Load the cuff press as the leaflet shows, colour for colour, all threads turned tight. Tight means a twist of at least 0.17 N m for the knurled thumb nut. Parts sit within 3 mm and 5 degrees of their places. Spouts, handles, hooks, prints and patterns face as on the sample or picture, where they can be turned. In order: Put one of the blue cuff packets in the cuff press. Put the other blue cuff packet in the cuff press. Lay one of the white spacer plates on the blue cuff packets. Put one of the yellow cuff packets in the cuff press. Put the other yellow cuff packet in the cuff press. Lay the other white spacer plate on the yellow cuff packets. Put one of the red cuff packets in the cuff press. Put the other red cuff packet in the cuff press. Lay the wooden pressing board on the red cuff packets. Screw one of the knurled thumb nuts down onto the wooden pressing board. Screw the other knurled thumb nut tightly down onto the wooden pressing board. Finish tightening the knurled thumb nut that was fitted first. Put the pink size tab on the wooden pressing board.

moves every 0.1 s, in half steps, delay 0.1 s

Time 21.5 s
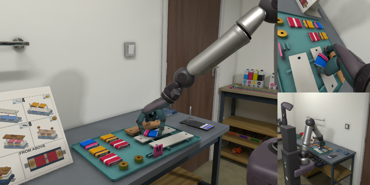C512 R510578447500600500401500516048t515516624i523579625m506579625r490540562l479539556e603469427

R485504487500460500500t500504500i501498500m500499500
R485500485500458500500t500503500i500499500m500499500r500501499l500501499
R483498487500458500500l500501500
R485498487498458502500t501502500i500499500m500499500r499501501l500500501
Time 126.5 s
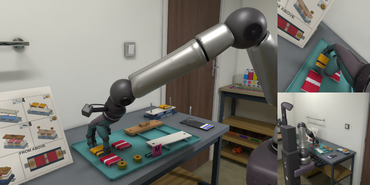C512 R465582418500600500432500573057t515511624i524583625m506583626r490540566l478540559e564488391

hold
R500498502
R498498504
R500500506
hold
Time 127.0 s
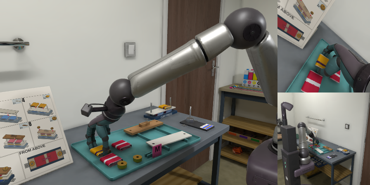C512 R465582419500600500432500573057t515511624i524583625m506583626r490540566l478540559e564488391

R504500502
hold
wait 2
R506498500500502500500
R508500503
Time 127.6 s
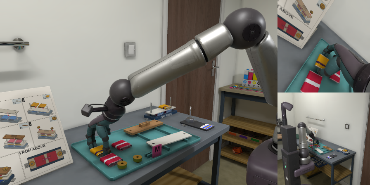C512 R465582419500600500432500573057t515511624i524583625m506583626r490540566l478540559e564488391

hold
R506502502
hold
hold
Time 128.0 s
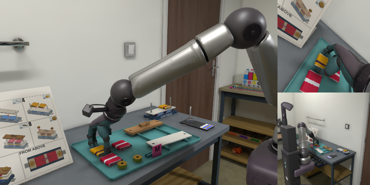C512 R466583420500600500432500574057t515511624i524583625m506583626r490540566l478540559e564488391

Rm500500499
hold
hold
Rt500505500i500495500m500495500
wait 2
Ri500499500m499500500r500500499
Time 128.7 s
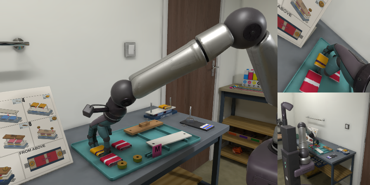C512 R466583420500600500433500574052t515513624i524580625m506580625r490540566l478540559e564488391

Rt500505500i500499500m500499500r500500497l501500498
hold
Rt500506500i500498500m500497500r500500497l501500497
Rt500505500i500497500m500497500r500500497
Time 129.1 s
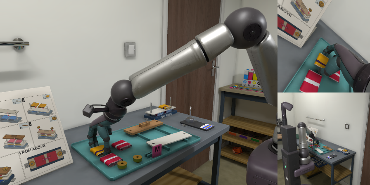C512 R466583420500600500433500574049t515516625i524580625m506580625r490540564l479540557e564488391

Rt500505500i500496500m500497500r500500497l500500498
Ri500496500m500497500l500500498
Rt500501500m500498500r500501498l500501498
Ri500499500r500501499l500501500
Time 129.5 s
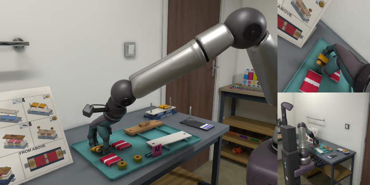C512 R466583420500600500432500574041t515520625i524577625m506576625r490540561l479540555e564488391

Rt500499500m500501500r500501500l500500501
R502498500r500500502
R502494500t500498500r500499503l500500502
R502492500r500498503l500500503
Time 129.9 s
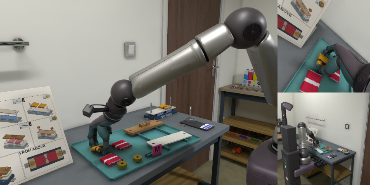C512 R466583420500600500432500574042t515520625i524576625m506577625r490541561l478540555e564488391

R502488500m500499500r500499503l500500502
R502484500t500499500l500500502
R502482500
Rr500501502l501499502
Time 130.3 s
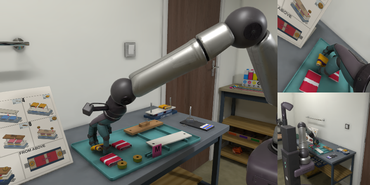C512 R466581420500600500432500574044t515517625i524576625m506576625r490539565l478540558e565487392

hold
hold
R502488502
R506478504
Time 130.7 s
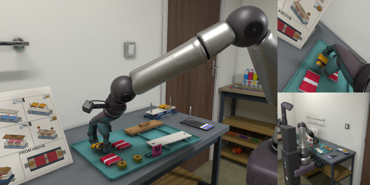C512 R466580420500600500432500574044t515517625i524576625m506576625r490540566l479539560e565487392

R511464515
R520458527
R531450548
R542448563
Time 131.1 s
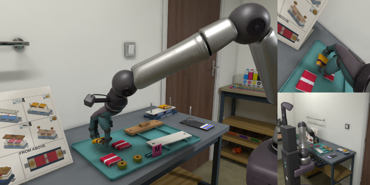C512 R468574423500600500433500574044t515517625i524576625m506576625r490540566l479539560e569483395

R551450580
R558452588
R562456595
R563458597
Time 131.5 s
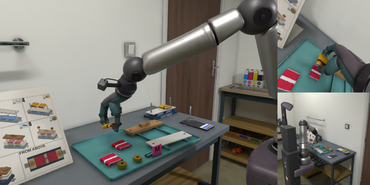C512 R477566437500600500432500574044t515517625i524576625m506576625r490540566l479539560e578477402

R563462599
R563462601
R563464599
R563464599
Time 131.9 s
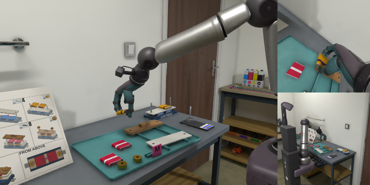C512 R487559455500600500432500574044t515517625i524576625m506576625r490540566l479539560e586472409

R563464599
R565464601
R565466599502498500500
R565468601
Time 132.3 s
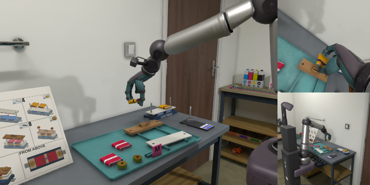C512 R499553473500600500432500574044t515517625i524576625m506576625r490540566l479539560e593470414

R563472601500498500500
R561478604500498500500
R561486606
R559496606
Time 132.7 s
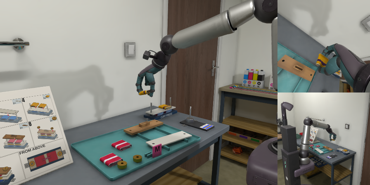C512 R511548493500600500431500573044t515517625i524576625m506576625r490540566l479539560e596470420

R555510606
R549528602
R542558587
R531582566
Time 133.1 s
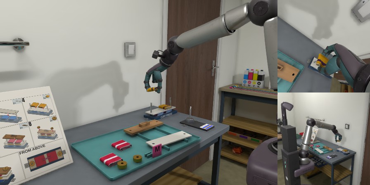C512 R519551510500600500431500573044t515517625i524576625m506576625r490540566l479539560e594472429

R521594544
R512592525
R507578513
R506564504
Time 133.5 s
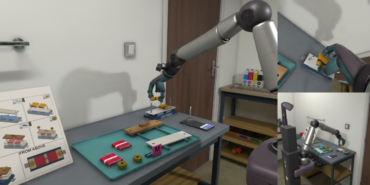C512 R522567517500600500431500573044t515517625i524576625m506576625r490540566l479539560e591476438

R504544500
R502528500
R500514498
R500504500
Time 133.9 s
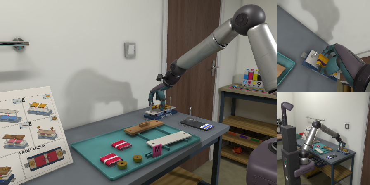C512 R522576518500600500431500573044t515517625i524576625m506576625r490540566l479539560e590478440

hold
hold
Rt500495500i500506500m500506500
R502498500500498500500t500493500i500507500m500508500
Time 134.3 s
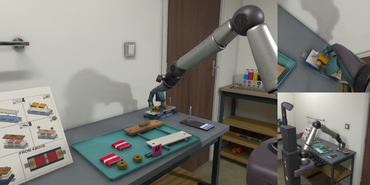C512 R522576518500600500431500573046t515516625i524577626m506577625r490540566l479539560e590478440

hold
Rm500503500
Ri500501500
hold
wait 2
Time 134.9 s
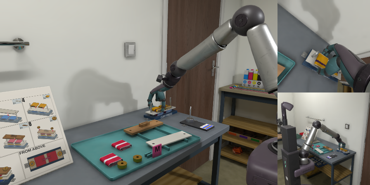C512 R522576518500600500431500572058t515510625i524583626m506584625r490540566l479539560e590478441

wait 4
R502478498t500499500i500501500m500501500
R500454494
R493424479500502502500
R485410461500504500500e506476438
R475408434500508500500
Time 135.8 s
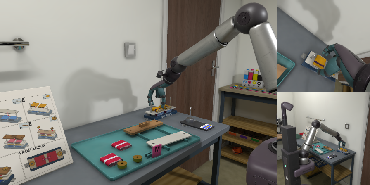C512 R521567516500600500431500572060t515510625i524584626m506584625r490540566l479539560e592475434

R470418414500510500500
R471432394500510500500
R478444384500510500500
R485454377500510500500
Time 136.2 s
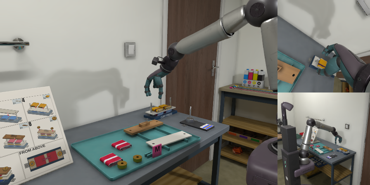C512 R516553500500600500435500576060t515510625i524584626m506584625r490540566l479539560e595470420

R493464373500508500500
R503478372498506500500
R513492375498504500500
R527508378498504500500
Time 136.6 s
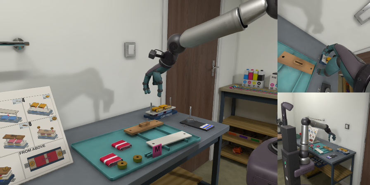C512 R515547478500600500439500579060t515510625i524584626m506584625r490540566l479539560e605467410

R534518380500504500500
R542530385
R544540391
R541556399498502500500
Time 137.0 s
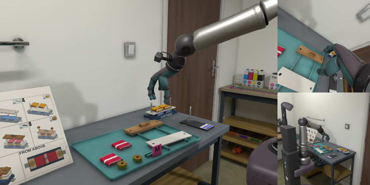C512 R521551457500600501441499580060t515510625i524584626m506584625r490540566l479539560e618466407

R536572410498504500500
R529586430
R521592451
R514582473
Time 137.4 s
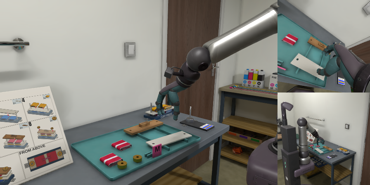C512 R527564441499600500442499581060t515510625i524584626m506584625r490540566l479539560e618466407

R507564486
R504538496
hold
hold
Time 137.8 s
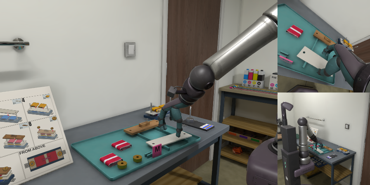C512 R528575439500600500442500581060t515510625i524584626m506584625r490540566l479539560e613466407

hold
hold
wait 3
R498514502500502500500
R496528504
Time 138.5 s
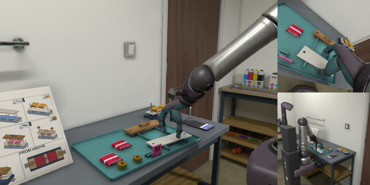C512 R528576439500600500442500582060t515510625i524584626m506584625r490540566l479539560e612466407

R496536504500504500500
R500530502
R502518500
hold
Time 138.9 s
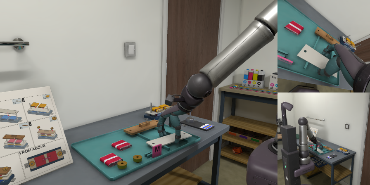C512 R527581439500600500444500583060t515510625i524584626m506584625r490540566l479539560e606467406

hold
hold
Rt500504500i500495500m500495500
hold
R500496500t500505500i500495500m500495500
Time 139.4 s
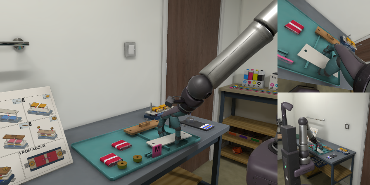C512 R527582439500600500444500583054t515512625i524581626m506581625r490540566l479539560e606467406

Rt500504500i500495500m500495500
Rt500507499m500497499
Rt502525495i499488498m500489497r500500497l500500498
Rt504541487i498481495m499482494
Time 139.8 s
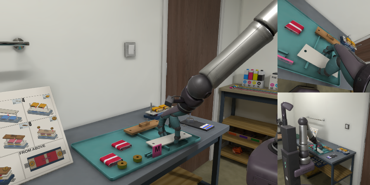C512 R527581439500600500444500583049t515514624i524578626m506579625r490540566l479539560e606467406

Rt504545484i498477494m499479493l501500497
Rt504544485i498475494m499477493r500500497l501500497
Rt503540487i498477495m500478494
R502496500t503535490i498480496m500481495r500500497l500500498
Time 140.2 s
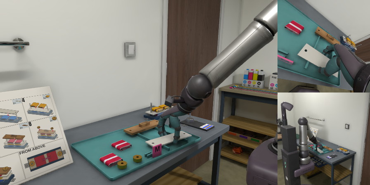C512 R527581439500600500444500583047t515515624i524578625m506578625r491540562l479539556e606467406

R502484502t502528494i498485498m500486497r500500497l500500498
R500468506t501519497i499489499m499490498l500500498
R493448518t500514498i499491499m500492499r500500497l500501498
R484434533t500511499i500493500m500494499l500501498
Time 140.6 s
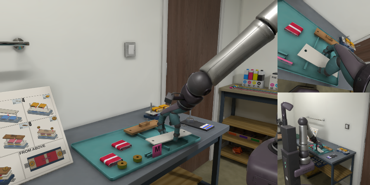C512 R526577440500600500444500583049t515514625i524578626m506578625r491540559l479540554e609466406

R470428550500498500500t500509499i500495499m500495499r499501498l500501498
R461432565t501513498i499493499m500494498
R454438579t502521497i499490499m500491498r499502500l500501499
R450444589500498500500t502530494i498486498m499487497r500502500
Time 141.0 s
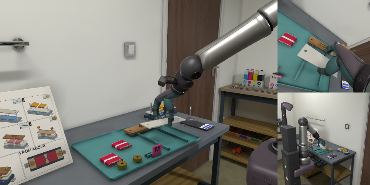C512 R520565451500600500443500582049t515514625i524578625m507578625r490541557l479541552e610466408

R449448597t503535491i498483497m499484496r500502499
R451452603502496500500t503534491
R460454610t503531493i499484497m500485496
R472456614502496502500t502528493i499485497m500486496
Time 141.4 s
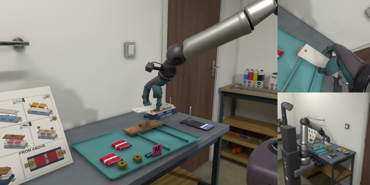C512 R511556469501600500442500581048t515515625i523578626m506578625r490543556l478541551e601468411

R490460620500496502500t502525495i499486498m500487497
R508466621500494502500t501521496i499489498m500490497r500501499
R528472622500494500500t501517497i499491498m500491498
R542478621502494500500t501515498i499492499m500492498
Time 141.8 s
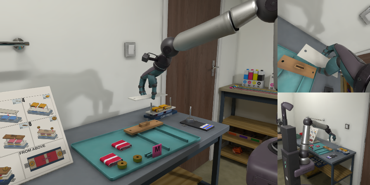C512 R510550490500600500439500579049t515514624i524578625m507578625r490543556l478541551e596470419

R552488618502494500500t501514498m499493498
R556498616500492502500t501520497i499490499m499491498
R560516610500490502500t502527495i499487498m499488497
R561532602500488502500t502529494i499486498m500487497
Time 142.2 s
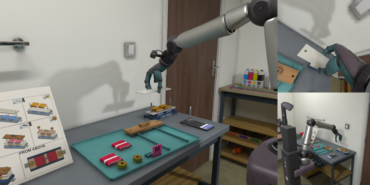C512 R520550511500600500436500576049t515514624i523578626m506578625r490543556l478541551e596472429

R555550580502490500500
R544558559502492500500t502528494
R528552532500494500500t502527495
R515538515t502525495i499487498m500488497
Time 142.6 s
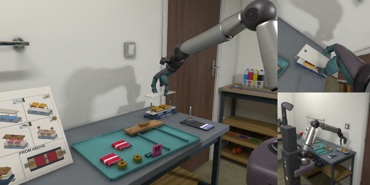C512 R528559523500600500431500573048t515514624i524578626m506578625r490543556l478541551e597475439

R506520502
R502508500502500500500t501523496i499488498m499489497
Rt501522496i499489498
Rt501521496m499490497
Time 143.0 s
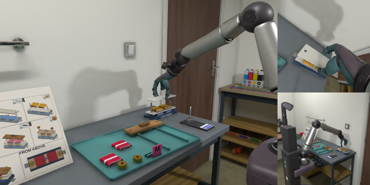C512 R528562524500600500431500572048t515514624i524577626m506578625r490543556l478541551e597475440

Ri499490498
Ri499489498
R502502500t502525495i499488498m500489497
R500508500t502529494i499486498m500487497
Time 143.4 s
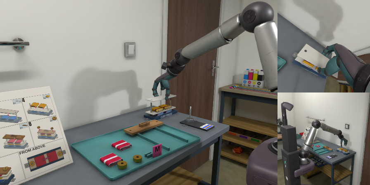C512 R528562524500600500431500572048t515514624i524577625m506577625r490543556l478541551e597475440

R500512500
R500512500
R502512498t502528494
R502512498t502526495i499487498m500488497
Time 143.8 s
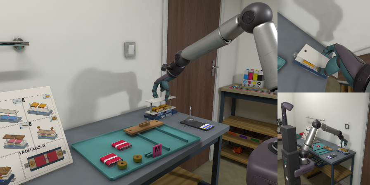C512 R528565524500600500431500572048t515514624i524577626m506578625r490543556l478541551e596476441

hold
Rt501525495i499488498
Rt501524496m500489497
R502498500t501523496
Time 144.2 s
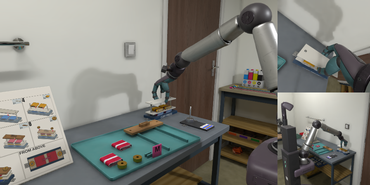C512 R528566524500600500431500572048t515514624i524577626m507578625r490543556l478541551e596476441

Rt502523496i499489498
hold
R500504500
R500514500m499489497
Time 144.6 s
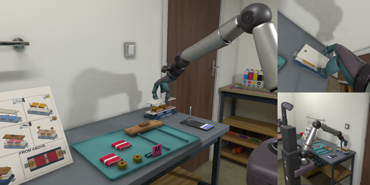C512 R528566524500600500431500572048t515514624i524577625m507578625r490543556l478541551e596476441

R502526500
R502534500
R502534498t502524495i499488498
R502528498
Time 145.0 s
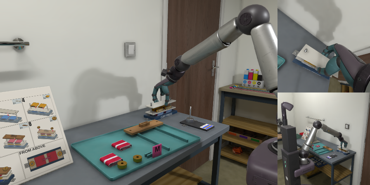C512 R528572524500600500431500572048t515514624i524577625m506577625r490543556l478541551e595477443

R502516498
Rt502526495m500488497
hold
Rt502525495
